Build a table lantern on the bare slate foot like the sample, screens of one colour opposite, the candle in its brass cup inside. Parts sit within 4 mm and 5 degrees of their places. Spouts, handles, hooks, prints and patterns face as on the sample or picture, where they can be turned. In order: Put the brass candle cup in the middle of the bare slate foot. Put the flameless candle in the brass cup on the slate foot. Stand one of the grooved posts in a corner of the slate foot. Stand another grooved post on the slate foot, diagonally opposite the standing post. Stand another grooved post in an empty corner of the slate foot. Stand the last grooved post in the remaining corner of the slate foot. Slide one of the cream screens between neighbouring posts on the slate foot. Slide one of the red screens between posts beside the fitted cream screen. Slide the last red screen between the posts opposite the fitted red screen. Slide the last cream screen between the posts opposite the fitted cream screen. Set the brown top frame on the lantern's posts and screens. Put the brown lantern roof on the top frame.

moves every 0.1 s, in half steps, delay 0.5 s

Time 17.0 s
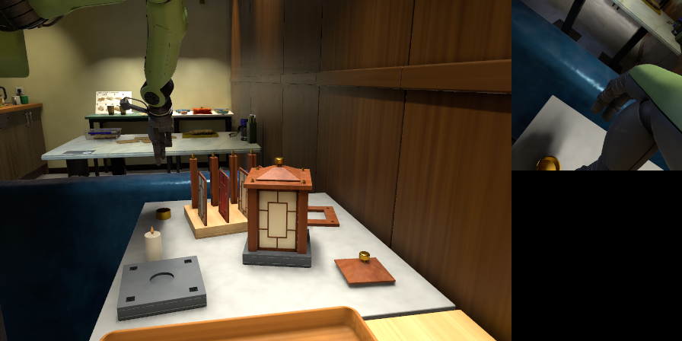C514 R431547503500600500480500598066t515506624i524587625m506587625r490540566e456444436

R500558500e498552494
R500556502e498550496
R500552506e500546498
R497550508e500544500
R498550506e500544500
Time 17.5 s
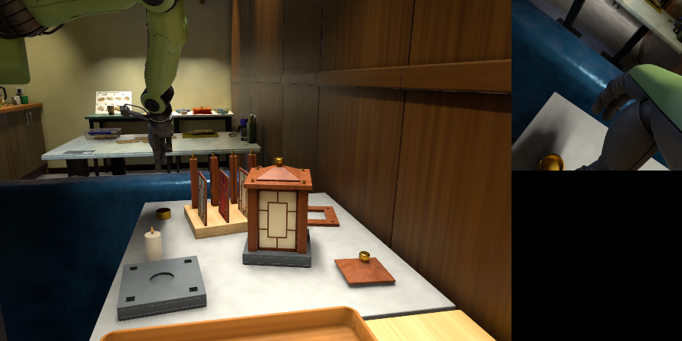C514 R431554503500600500480500598066t515506624i524587625m506587625r490540566e456451436

R498550506e500546498
R498550506e500546498
R498548506e500544500
R498540506e502540504
R498526504e502526504
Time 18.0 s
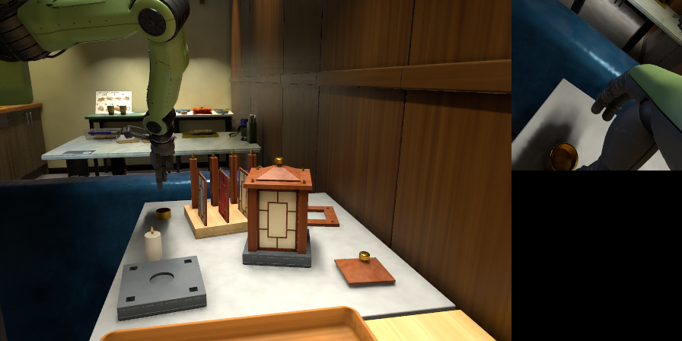C514 R431567503500600500480500598066t515506624i524587625m506587625r490540566e456464435

hold
R500500500
hold
hold
R502502498500502500500
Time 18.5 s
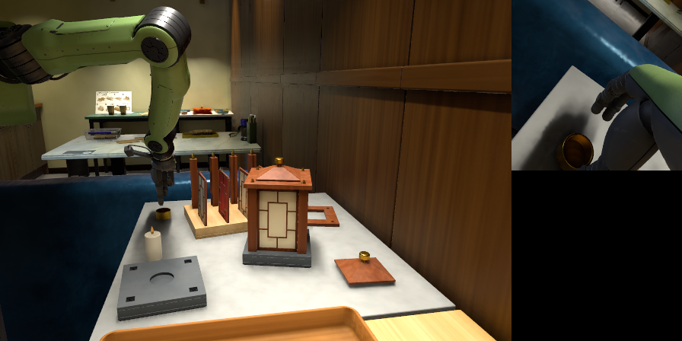C514 R431578503500600500480500598066t515506624i524587625m506587625r490540566e456474436

R504504496
hold
hold
hold
R500504500
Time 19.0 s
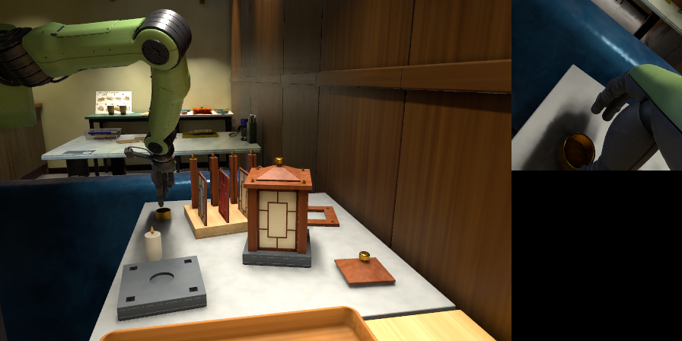C514 R431578503500600500481500598066t515506624i524587625m506587625r490540566e456474436

R500518500e498520496
R500534500e500536496
R500542500e500544498
R500540502e500540500
R498526502e500528500
hold
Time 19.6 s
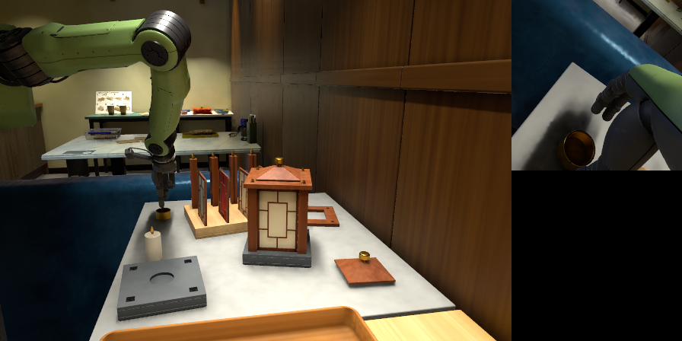C514 R431579503500600500481500598066t515506624i524587625m506587625r490540566e455476435

R500500500
hold
hold
hold
Rt500505500i500495500m500495500
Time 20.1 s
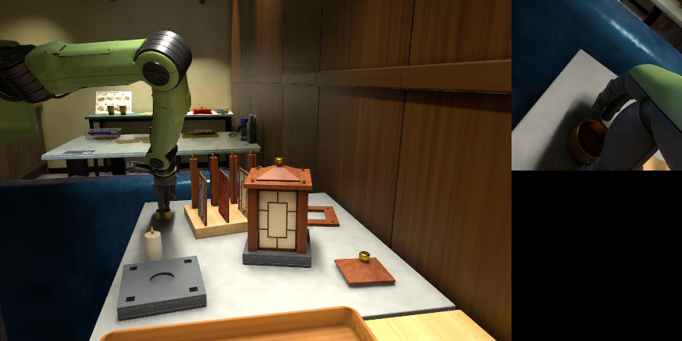C514 R431588503500600500481500598066t515506624i524587625m506587625r490540566e456484435

hold
Rt500505500i500495500m500495500
Rt500505500i500495500m500495500
Rt500504500i500495500m500495500
Rt500504500i500495500m500495500
Rt500504500i500495500m500495500
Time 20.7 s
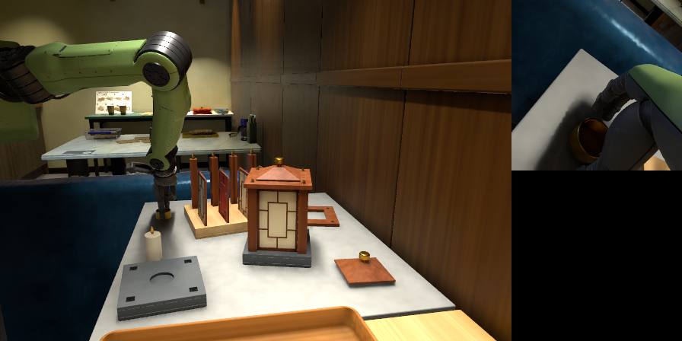C514 R431588503500600500481500598061t515509624i524585625m506585625r490540566e456484435

Rt500504500i500495500m500495500
Rt500504500i500495500m500495500
Rt500504500i500495500m500495500
Rt500499500i500499500m500495500
Rt500504499i500498499m500498499
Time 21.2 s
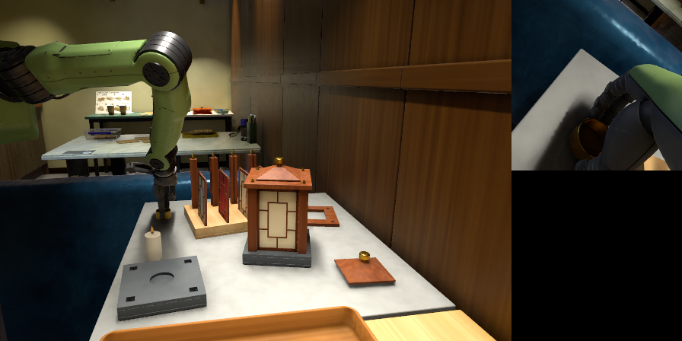C514 R431588503500600500481500598047t515515624i524577625m506577625r490540566e456484435

Rt501512498i499495499m500496498r500500498
Rt501519496i499492498m500494497r500500497
Rm500493498r500500497
Rt501518497i499491499m500492498r500500497
Rt501517497i499491498r500500497
